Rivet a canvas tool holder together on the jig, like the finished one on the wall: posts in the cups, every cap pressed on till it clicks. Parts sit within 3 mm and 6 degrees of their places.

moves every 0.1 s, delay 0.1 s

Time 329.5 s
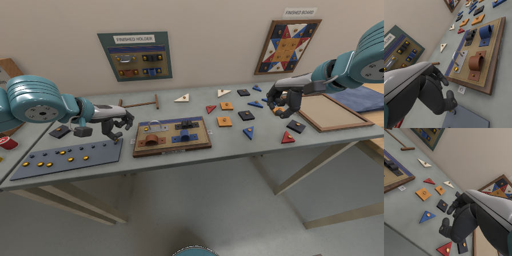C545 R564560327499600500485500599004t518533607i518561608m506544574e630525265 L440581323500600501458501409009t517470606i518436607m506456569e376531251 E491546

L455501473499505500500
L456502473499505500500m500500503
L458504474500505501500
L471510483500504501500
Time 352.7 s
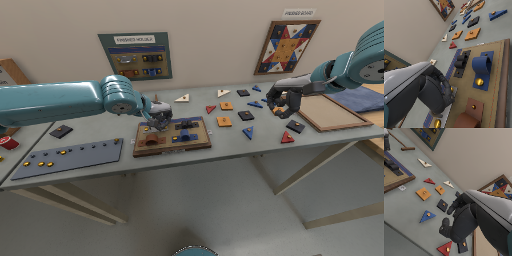C545 R564560327500600500485500599004t518533607i518561608m506544574e630525266 L475585337501600502454502411000t517460604i520450606m506456564e400530279 E491546

L496476499i505520484
L492460497e495476492
L476466489500501500500t504485489i503512489m500500502
L458483483500502500500t502499497i500497497m500500505
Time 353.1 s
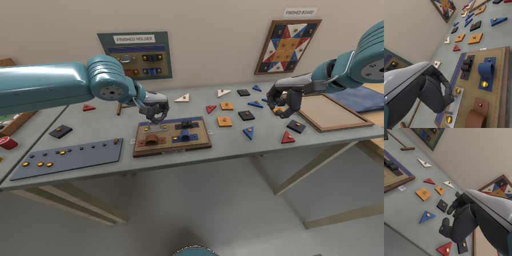C545 R564560327500600500485500599004t518533607i518561608m506544574e630525265 L472574336500600500454500411000t517459606i520450607m506455563e399525277 E491546

L448495479500503500500t501511501i498485500m500502508
L447499478500503500500t501513503i498485502m500501509
L448500478499503500500i498488502
L448501479499503500500t500505500m500500502e470506455
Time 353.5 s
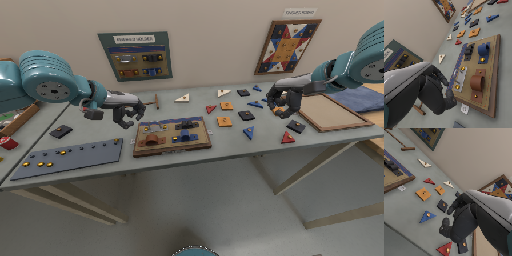C545 R564560327499600500485500599004t518533607i518561608m506544574e630525265 L451572327500600501451501413007t518469607i518437607m506457572e384525262 E491546

L447501479499503501500m500500502
L447500479499503501500
L448500478500503500500
L448501478500503500500
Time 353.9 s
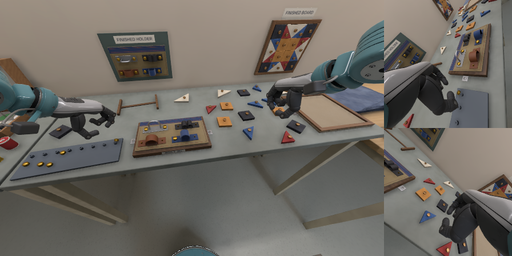C545 R564560327499600500485500599004t518533607i518561608m506544574e630525265 L429572318500600500447500415011t518471606i517434608m506457574e372529243 E491546

L447500479
L447500479499502501500
L448501479499503501500
L449505479499503500500
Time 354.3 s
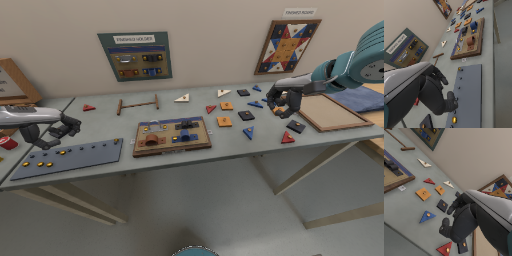C545 R564560327499600500485500599004t518533607i518561608m506544574e630525265 L406572308500600501444500417011t518471606i517434608m506457574e368533224 E491546

L455518482500503500500
L465530486
L479532492
L492526497
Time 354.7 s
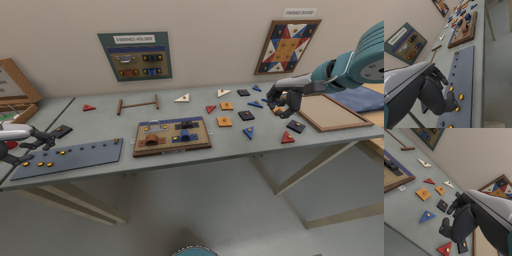C545 R564560327500600500485500599004t518533607i518561608m506544574e630525265 L389580301501600501441501419011t518471606i517434608m506457574e367536213 E491546

L499515499
hold
hold
hold
hold
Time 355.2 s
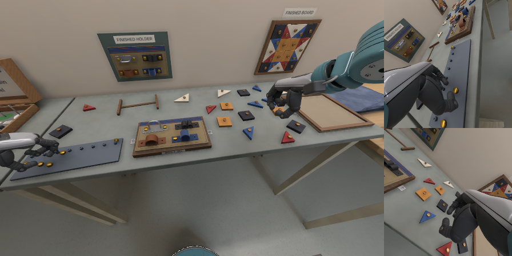C545 R564560327500600500485500599004t518533607i518561608m506544574e630525265 L388586301500600500441500419011t518471606i517434608m506457575e367537211 E491546

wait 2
L502506500
L504513499
L503516499
L500513499
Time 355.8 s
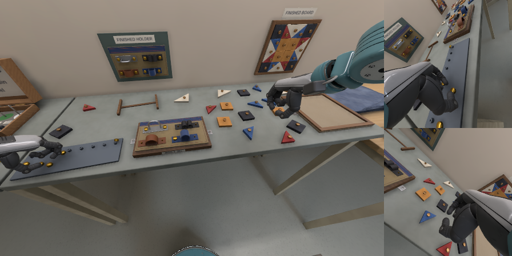C545 R564560327500600500485500599004t518533607i518561608m506544574e630525265 L389589300500600500441500419011t518471606i517434608m506457575e367537211 E491546

L500508500
L500503500
hold
Lt500498500i500502500
Lt500495500i501505500
hold
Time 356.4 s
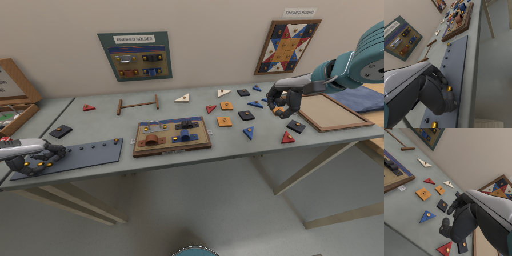C545 R564560327500600500485500599004t518533607i518561608m506544574e630525265 L389592300500600500441500419011t518471606i517434607m506457575e367537211 E491546

Li501505500
Li500505500
Lt500499500i500505500
Lt500502499i500501499m500500499
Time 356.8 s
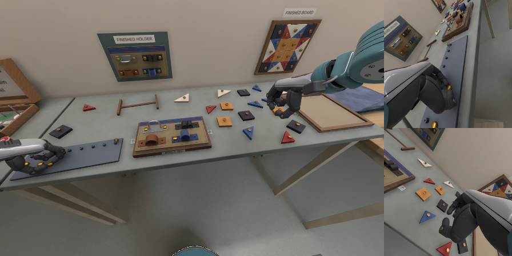C545 R564560327500600500485500599004t518533607i518561608m506544574e630525265 L389592300500600500441500419003t518467606i518440608m506457575e367537211 E491546

Lt500499498i500502498m500500498
Lt501496497i501503497m500500497
Lt501496498m500500497
Lt501495499i501505499m500500497
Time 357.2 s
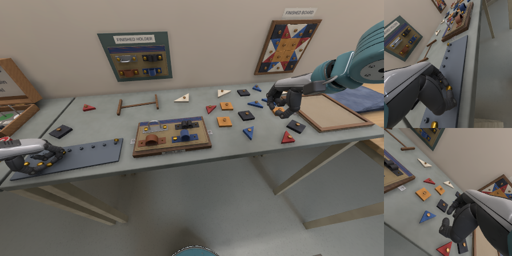C545 R564560327500600500485500599004t518533607i518561608m506544574e630525265 L389592300500600500441500419003t518467605i518441607m507457573e367538211 E491546

Lt500496499m500500497
Lm500500497
Lt500495498i501506497m500500497
hold
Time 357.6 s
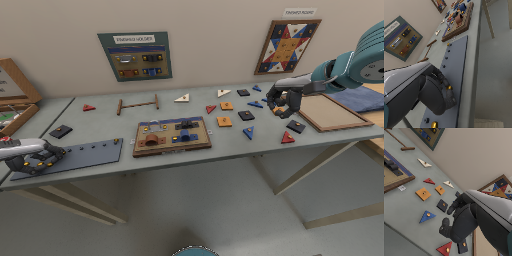C545 R564560327500600500485500599004t518533607i518561608m506544574e630525265 L389592300500600500441500419002t518466606i519442608m507457569e367538211 E491546

L500499500m500500497
L504494501
L511489503500498500500t500495498m500500497
L526489507500495500500
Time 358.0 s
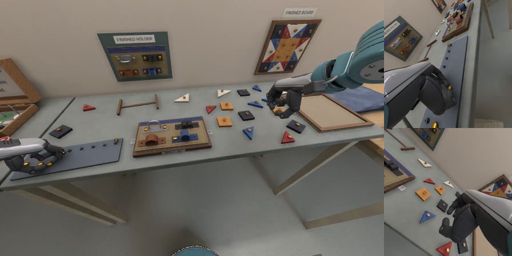C545 R564560327500600500485500599004t518533607i518561608m506544574e630525265 L390591300500600500441500419002t518466606i519442608m507457566e367537212 E491546

L539493511500492500500
L547495513500491500500m500499499
L549495513500491500500e500495527
L549495513500490500500e502494531
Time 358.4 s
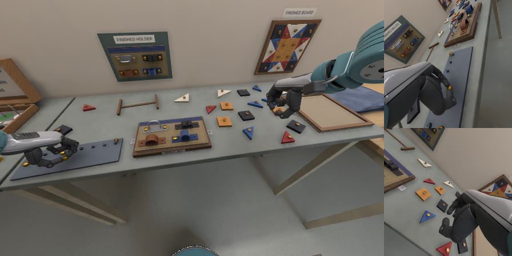C545 R564560327500600500485500599004t518533607i518561608m506544574e630525265 L404587304500600500450500414002t518466606i519442608m507456564e367537217 E491546

L549495513500490499500e504492536
L550496513500490499500
L549495514501490500500
L549495513500489499500
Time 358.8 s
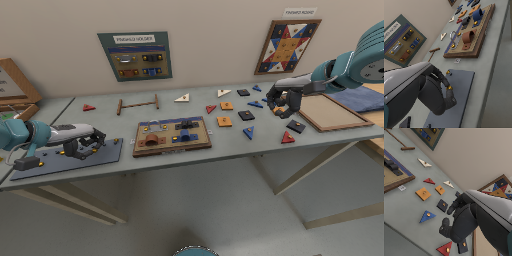C545 R564560327500600500485500599004t518533607i518561608m506544574e630525265 L425585310500600500462500407002t518466606i519441608m507456563e369534232 E491546

L549496512500489499500
L547496513500490499500
L544496512500491500500e527492546
L534497509500493500500e524492535
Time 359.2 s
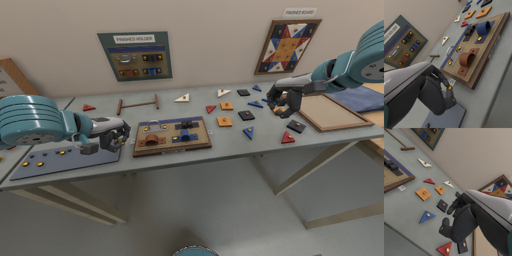C545 R564560327500600500485500599004t518533607i518561608m506544574e630525265 L446583316500600500476500403002t518466606i519441608m507456563e377531253 E491546

L524497506501495500500
L512499503
hold
L499500500500500499500
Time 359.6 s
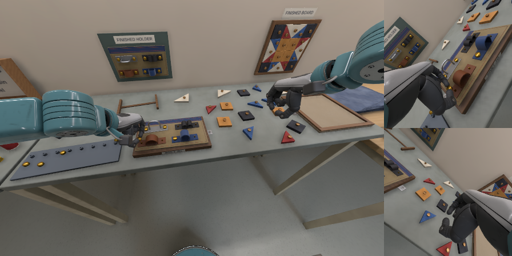C545 R564560327500600500485500599004t518533607i518561608m506544574e630525265 L457583319499600500484500401002t518466606i519441608m507456563e385529265 E491546

hold
L500500500
hold
hold
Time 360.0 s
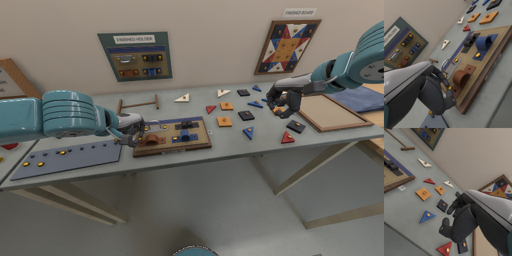C545 R564560327500600500485500599004t518533607i518561608m506544574e630525265 L457583319500600500484500401002t518466606i519441608m507456563e385529264 E491546

hold
L502504499
L503508498
L502509498
L501508499t501497499i501505498
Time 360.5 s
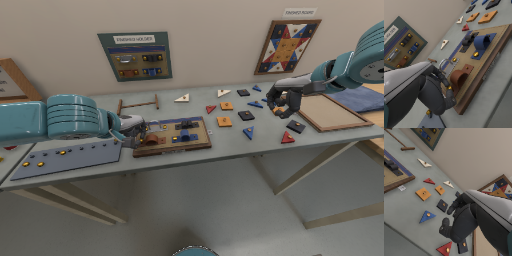C545 R564560327500600500485500599004t518533607i518561608m506544574e630525265 L457585318500600500484501401002t518466606i519441608m507456563e385530265 E491546

Lt500499500i500502499
Lt500501500i500499500
Lt500502500i500498500
Lt500502500i500498500
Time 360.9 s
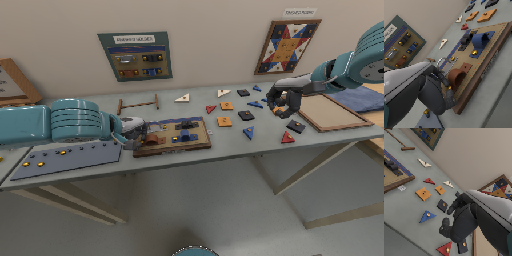C545 R564560327500600500485500599004t518533607i518561608m506544574e630525265 L458586318500600500484500401004t518467606i518441608m507456563e385531265 E491546

Lt500503501i500497500
Lt500503500
Lt500501500i500497500m500501504
Li499498500m500500506
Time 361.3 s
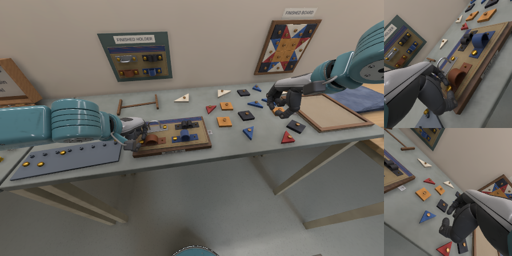C545 R564560327500600500485500599004t518533607i518561608m506544574e630525265 L458586318500600500484500401008t518470606i519438608m507456563e385531265 E491546

L500496500m500499507
L500492500m500500506
L498491501m500501505
L496493501
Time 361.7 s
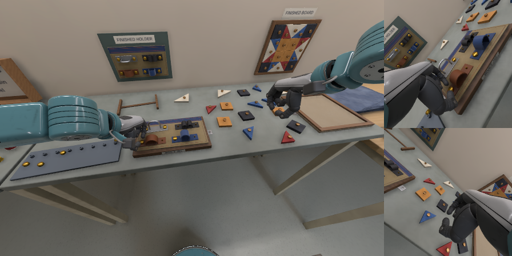C545 R564560327500600500485500599004t518533607i518561608m506544574e630525265 L458584318500600501484501401009t518470606i518436608m507456571e385531265 E491546

L497496501
L499498500
Lm500499501
Lt500497500i501503499
